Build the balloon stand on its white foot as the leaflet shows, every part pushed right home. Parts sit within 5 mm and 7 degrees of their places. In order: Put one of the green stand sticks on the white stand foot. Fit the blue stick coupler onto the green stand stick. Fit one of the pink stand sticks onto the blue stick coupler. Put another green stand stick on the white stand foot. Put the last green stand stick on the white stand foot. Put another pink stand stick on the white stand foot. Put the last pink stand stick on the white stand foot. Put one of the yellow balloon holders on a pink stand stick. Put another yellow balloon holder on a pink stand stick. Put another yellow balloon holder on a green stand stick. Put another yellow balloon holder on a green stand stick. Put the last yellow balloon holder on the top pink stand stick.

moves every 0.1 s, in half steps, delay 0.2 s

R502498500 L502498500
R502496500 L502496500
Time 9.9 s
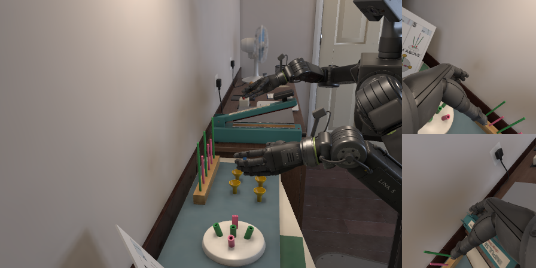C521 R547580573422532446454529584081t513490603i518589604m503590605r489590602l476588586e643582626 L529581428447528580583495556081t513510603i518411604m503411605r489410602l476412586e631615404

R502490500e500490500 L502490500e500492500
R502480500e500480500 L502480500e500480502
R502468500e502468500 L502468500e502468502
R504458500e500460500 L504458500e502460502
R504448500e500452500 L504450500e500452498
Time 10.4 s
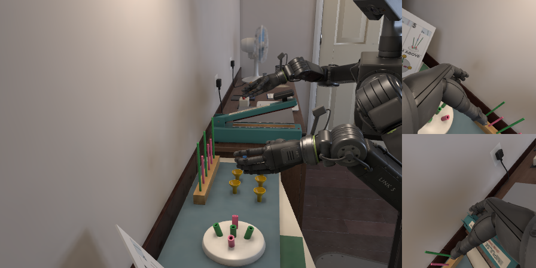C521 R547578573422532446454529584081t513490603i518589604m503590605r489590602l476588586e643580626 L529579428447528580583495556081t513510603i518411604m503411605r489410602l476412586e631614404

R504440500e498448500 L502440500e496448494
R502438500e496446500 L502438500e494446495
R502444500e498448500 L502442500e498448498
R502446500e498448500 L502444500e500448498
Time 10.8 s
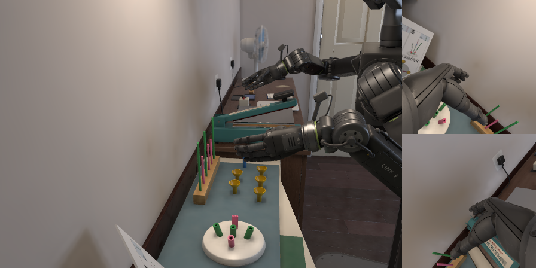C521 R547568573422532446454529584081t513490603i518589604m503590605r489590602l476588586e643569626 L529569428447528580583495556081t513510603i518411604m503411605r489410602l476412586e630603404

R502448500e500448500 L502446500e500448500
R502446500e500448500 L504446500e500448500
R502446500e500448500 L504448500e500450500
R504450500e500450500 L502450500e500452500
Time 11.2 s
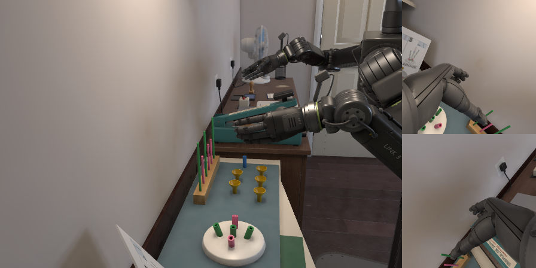C521 R547559573422532446454529584081t513490603i518589604m503590605r489590602l476588586e643562626 L529560428447528580583495556081t513510603i518411604m503411605r489410602l476412586e630596403

R504452500e502452500 L502452500e500452502
R504450500e500450500 L502450500e502450502
R502448500e500448500 L504448500e502448500
R502450500e500450500 L504450500e502450500
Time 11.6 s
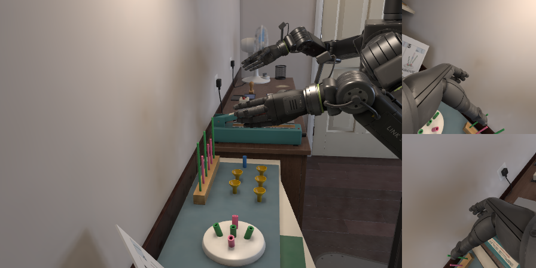C521 R547550573422532446454529584081t513490603i518589604m503590605r489590602l476588586e643553626 L529551428447528580583495556081t513510603i518411604m503411605r489410602l476412586e630587403

R502450500e500452500 L502448500e500452500
R502448500e500450500 L502448500e498450500
R502446500e500450500 L502446500e500450500
R504448500e500448500 L502448500e500450500
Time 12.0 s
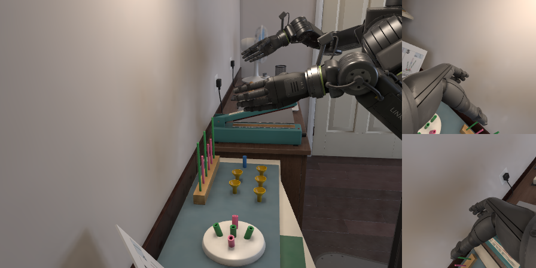C521 R547541573422532446454529584081t513490603i518589604m503590605r489590602l476588586e643544626 L529542428447528580583495556081t513510603i518411604m503411605r489410602l476412586e630578403

R504450500e500450500 L504450500e502450502
R504450500e500450500 L504450500e502450502
R502450500e500450500 L504450500e502450502
R502448500e500450500 L502448500e500450500
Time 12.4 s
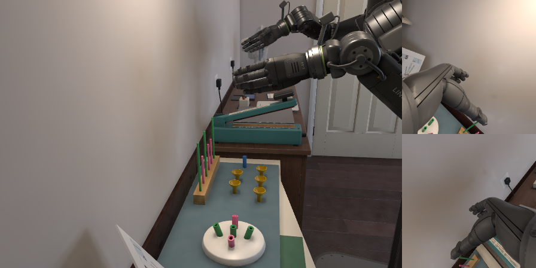C521 R547530573422532446454529584081t513490603i518589604m503590605r489590602l476588586e643532626 L529532428447528580583495556081t513510603i518411604m503411605r489410602l476412586e630566404

R502448500e500450500 L502448500e500450500
R504450500e500450500 L502450500e500450500
R504456500e502452500 L502454500e504452504
R504464500e504456500 L504464500e507456507
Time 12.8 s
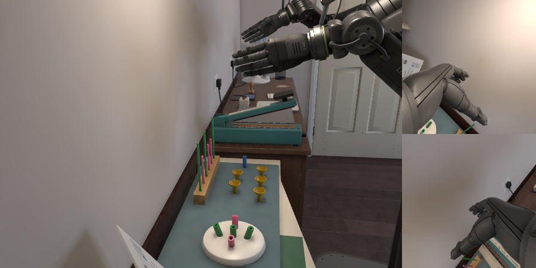C521 R547522573422532446454529584081t513490603i518589604m503590605r489590602l476588586e643525626 L529524428447528580583495556081t513510603i518411604m503411605r489410602l476412586e630559404

R504472500e502468500 L504474500e506468505
L504484500e502484502
R502492500 Le500494500
L502496500
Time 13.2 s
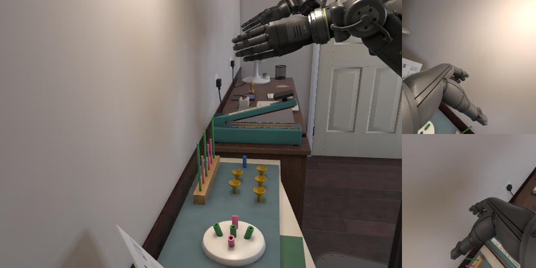C521 R547516573422532446454530584081t513490603i518589604m503590605r489590602l476588586e643517626 L529517428447528580583495556081t513510603i518411604m503411605r489410602l476412586e631551404

hold
hold
hold
hold
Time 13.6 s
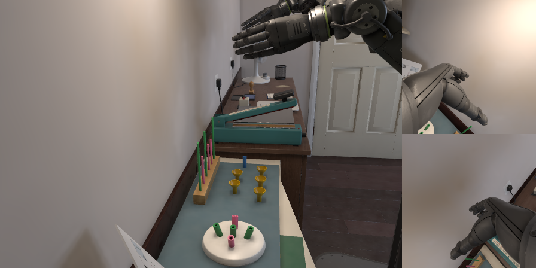C521 R547515573422532446454529584081t513490603i518589604m503590605r489590602l476588586e643517626 L529516428447528580583495556081t513510603i518411604m503411605r489410602l476412586e631550405

L500510504502502498500
L493534513503506494500e495512510
L482568526507512485500e488524521
L476602546510518479500e483534532
L474632574512526473500e479540542
L479656610513536469500e474546552
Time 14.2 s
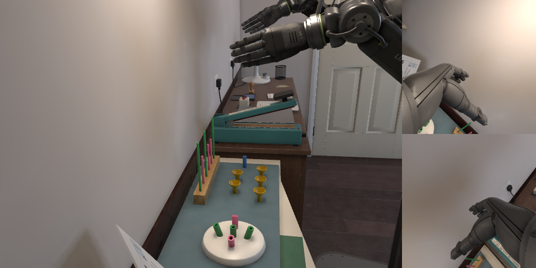C521 R547515573422532446454529584081t513490603i518589604m503590605r489590602l476588586e643517626 L527524431453528584585489552081t513510603i518411604m503411605r489410602l476412586e629554408

L490668649515546467500e469548563
L507672688513556469500e464550571
L530662720512566471500e460546576
L556642738510572475500e458542578
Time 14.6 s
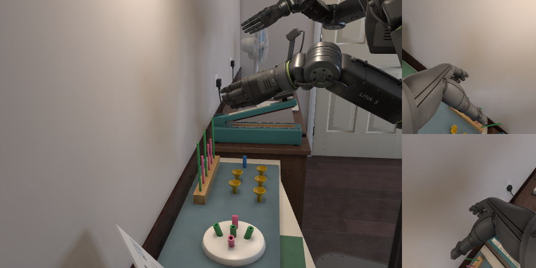C521 R547515573422532446454529584081t513490603i518589604m503590605r489590602l476588586e643517626 L523549449474527593590471533081t513510603i518411604m503410605r489410602l476412586e626561416

L580616742508574481500e460534578
L597590729509572489500e464528573
L607566702507568493500e467522567
L602544666506558498500
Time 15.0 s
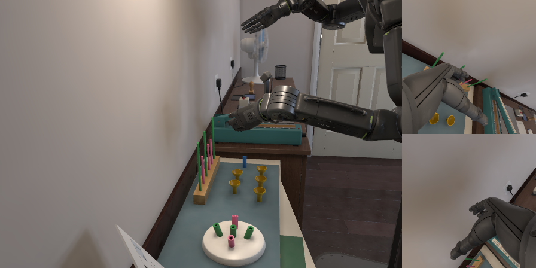C521 R546515573422532446454529584081t513490603i518589604m503590605r489590602l476588586e643517626 L533576490519520596589456492081t513510603i518411604m503410605r489410602l476412586e619569430

L588528623502546500500
L563516579502532502500
L536508541500518502500
L515502515500508500500
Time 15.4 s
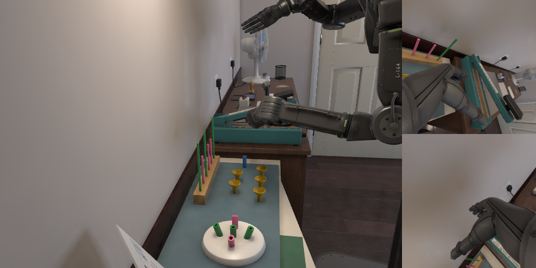C521 R547515573422532446454530584081t513490603i518589604m503590605r489590602l476588586e643517626 L552585522553515583579455458081t513510603i518411604m503410605r489410602l476412586e614572441

hold
hold
hold
hold
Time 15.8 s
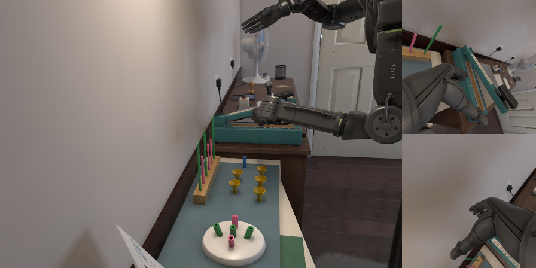C521 R547515573422532446454529584081t513490603i518589604m503590605r489590602l476588586e643517626 L556587528560515579575455451081t513510603i518411604m503410605r489410602l476412586e613572443

hold
L502498496
hold
hold
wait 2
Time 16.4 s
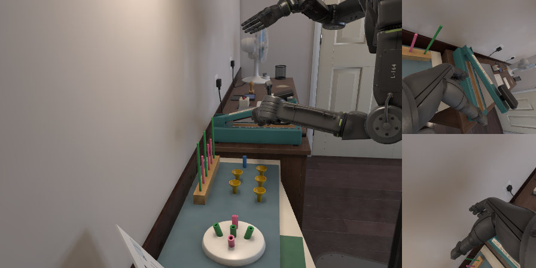C521 R547515573422532446454529584081t513490603i518589604m503590605r489590602l476588586e643517626 L556586527560515579575455452081t513510603i518411604m503410605r489410602l476412586e613572443

B499505504
B498513510
B497522516
B495530523
B493538529
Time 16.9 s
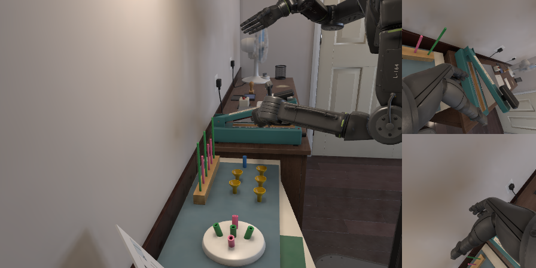C521 R545515569423532445453530583081t513490603i518589604m503590605r489590602l476588586e641517623 L555586523558516580576455453081t513510603i518411604m503410605r489410602l476412586e613572440

B492545534
B491551538
B490556542
B489560546
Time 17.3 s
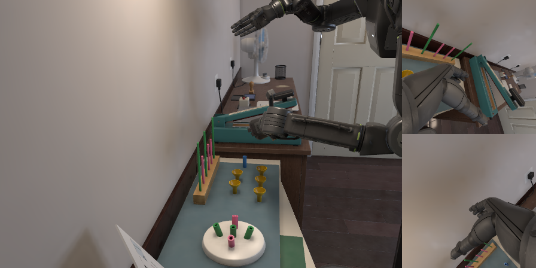C521 R534515539429532438445530578081t513490603i518589604m503590605r489590602l476588586e626517606 L549587495551515585580455460081t513510603i518411604m503410605r489410602l476412586e614572421

B488564548
B488566549
B488566550
B488565550
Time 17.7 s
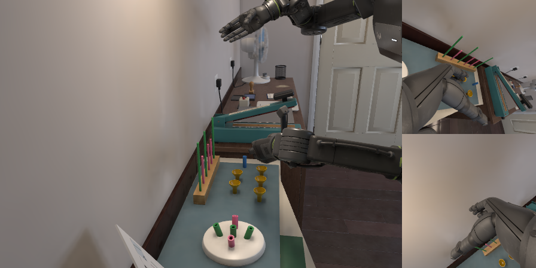C521 R523515496438532428435530570081t513490603i518589604m503590605r489590602l476588586e606517575 L544587454538515591585455472081t513510603i518411604m503410605r489410602l476412586e619572391

B488564549
B488562547
B489558544
B491553540
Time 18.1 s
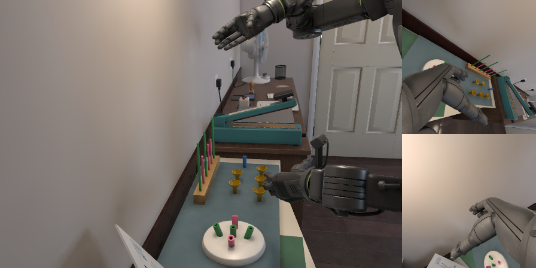C521 R519515442451532419424529558081t513490603i518589604m503590605r489590602l476588586e585517530 L547587404522515596588455487081t513510603i518411604m503410605r489410602l476412586e633572351

B492547536
B493541531
B494533525
L502498506 B496525519
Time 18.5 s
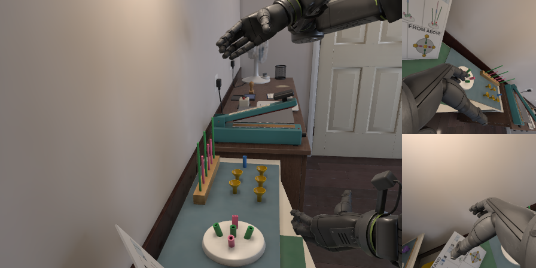C521 R521515405460532414418529549081t513490603i518589604m503590605r489590602l476588586e577517501 L553587371511515598589455497081t513510603i518411604m503410605r489410602l476412586e645572329

B497517512
B499508506
hold
hold
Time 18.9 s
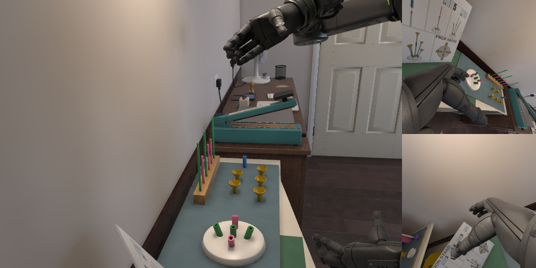C521 R523515393464532413416529546081t513490603i518589604m503590605r489590602l476588586e575517491 L556586360507515599589455500081t513510603i518411604m503410605r489410602l476412586e649572322

hold
hold
hold
hold
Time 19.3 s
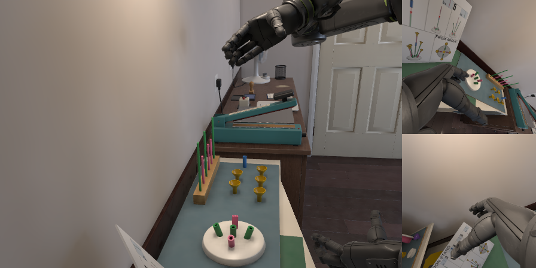C521 R523515394464532412416530545081t513490603i518589604m503590605r489590602l476588586e575517490 L556586361507515599589455500081t513510603i518411604m503410605r489410602l476412586e649572321

hold
hold
hold
hold
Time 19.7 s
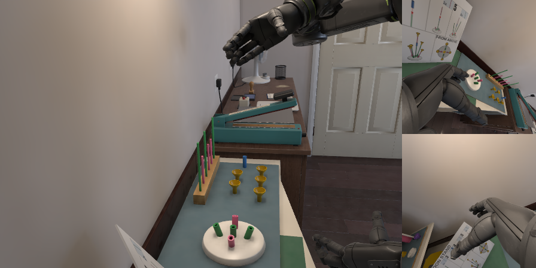C521 R523515393464532412416529545081t513490603i518589604m503590605r489590602l476588586e575517490 L556586361507515599589455500081t513510603i518411604m503410605r489410602l476412586e649572321

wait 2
R506502496496498496500
R509510491487496487500
R515518483474494474500
R524526476459492459500e514532497
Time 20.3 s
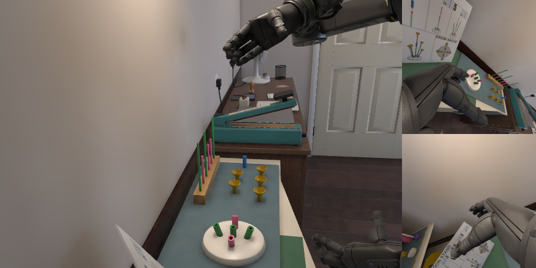C521 R523515393465531412416531544081t513490603i518589604m503590605r489590602l476588586e575517490 L556586361507515599589455500081t513510603i518411604m503410605r489410602l476412586e650572321

R532528469443492444500e520546498
R536526469428494430500e528552498
R534518471413496415500e538560503
R529506484400502402500e548562504
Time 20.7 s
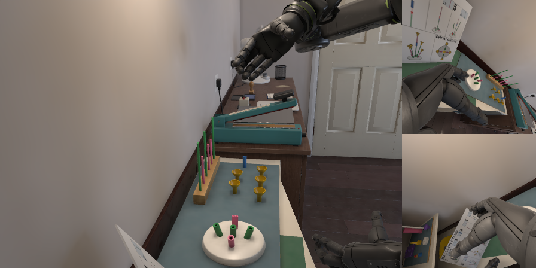C521 R527519389474517405424558531081t513490603i518589604m503590605r489590602l476588586e577522490 L556586361507515599589455500081t513510603i518411604m503410605r489410602l476412586e649573321

R516496503387508391500e561566507
R498486528376518380500e573566508
R473486560367528371500e585564509
R448496599359536367500e595558512
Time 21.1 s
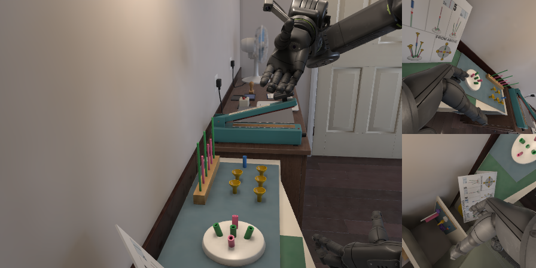C521 R532519386471474408472594482081t513490603i518589604m503590605r489590602l476588586e585533491 L556586361507515599589455500081t513510603i518411604m503410605r489410602l476412586e649572321

R427520642352548366500e605550513
R417552685349558368500e614540515
R424588723347570374500e620528514
R444624751352582382500e622516514
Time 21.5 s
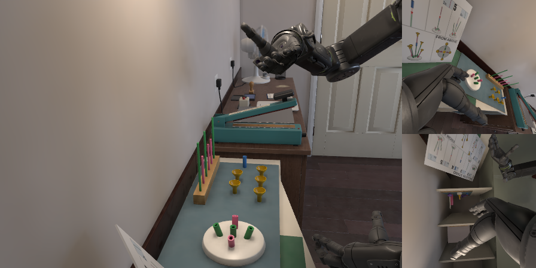C521 R522518403422456456524544413081t513490603i518589604m503590605r489590602l476588586e602543493 L556586361507515599589455500081t513510603i518411604m503410605r489410602l476412586e649572321

R480654769357592395500e622500514
R522672771366600407500e616486515
R564674762379606422500e608476515
R600664743396608432500e597468514
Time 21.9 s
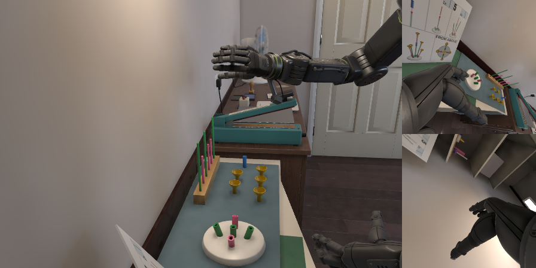C521 R510540448403518516477450417081t513490603i518589604m503590605r489590602l476588586e623546496 L556586361507515599589455500081t513510603i518411604m503410605r489410602l476412586e649572321

R626646714413606445500e585464511
R640622683430600454500e573460510
R639594649445590462500e561462509
R626570616459576471500e547466506
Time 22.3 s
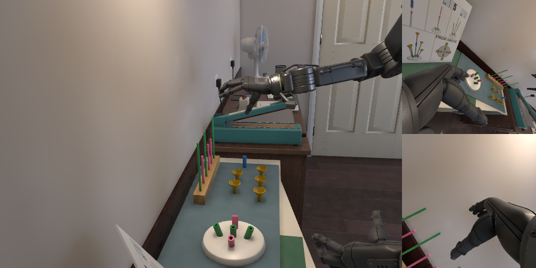C521 R526572493443575534420440496081t513490603i518589604m503590605r490590602l476588586e642541498 L556586361507515599589455500081t513510603i518411604m503410605r489410602l476412586e649572321

R603548584472560478500e535472505
R575528556483544485500e522478504
R545514530491526491500
hold
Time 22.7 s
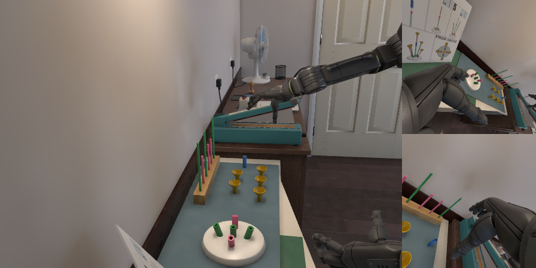C521 R552588518477593528424465554081t513490603i518589604m503590605r489590602l476588586e653534500 L556586361507515599589455500081t513510603i518411604m503410605r489410602l476412586e649573321

hold
hold
R502498498500500500500
R502498498
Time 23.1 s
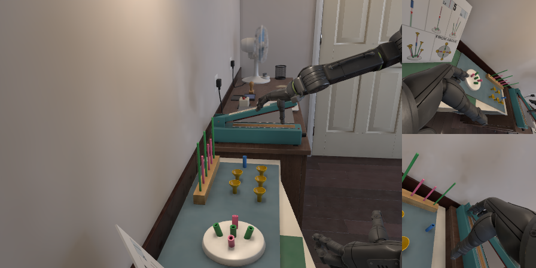C521 R556589521482595527427469561081t513490603i518589604m503590605r489590602l476588586e654533500 L556586361507515599589455500081t513510603i518411604m503410605r489410602l476412586e649572321

hold
Ri499500500m500489500r500496501
Ri497500500m500467492r500476499l501487505
Ri496500500m501452473r501449481l504461502
Ri496500500m502460461r502450459l506447481
Rm502479466r502470458l504459462
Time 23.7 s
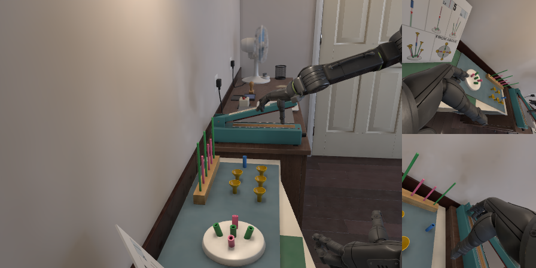C521 R556589521482595527427469561076t513490603i516589604m503567602r489575603l477581589e654533500 L556586361507515599589455500081t513510603i518411604m503410605r489410602l476412586e649572321

Rr502492474l503483464
Rm500499493l500499480
Rl501500496
R496498498498502500500t500504501i500495501r500500496l500500498
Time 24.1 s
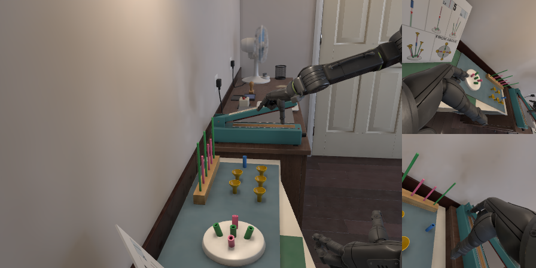C521 R556589521482595527427469561060t513489603i513588604m505536564r492533560l482532554e654533500 L556586361507515599589455500081t513510603i518411604m503410605r489410602l476412586e649572321

R482500497494506504500t500508500i500490497
R462500497489510507500t500511496i500488491
R440498501481516512500t500513490i500491489
R424494506475520514500t500513487i500491488e432522506
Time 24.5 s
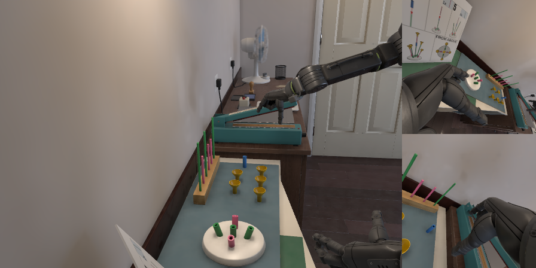C521 R553589520481595524430469564046t513497604i513576603m505537562r492533556l482533551e651535500 L556586361507515599589455500081t513510603i518411604m503410605r489410602l476412586e649572321

R415486513473524516500t500512490i500490494e422520506
R413482519473524516500t501511495i501489497e420516505
R414480525473524518500t501510498i501490499e420514503
R418480531473524518500t501505500i501495500
